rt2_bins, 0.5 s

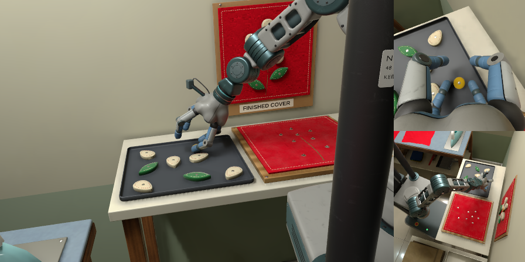R 523 402 31, 17 61 -77, 54 -71 -45, 70, tips 0 -44 157, 44 0 157, 0 45 158, -45 0 158. Camera -361 307 409, 92 8 -38, 5 -100 -8

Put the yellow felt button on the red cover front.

0 128 128 120 128 128 128 145 128 130 128 125 128 128 128 127 128 129 128 128
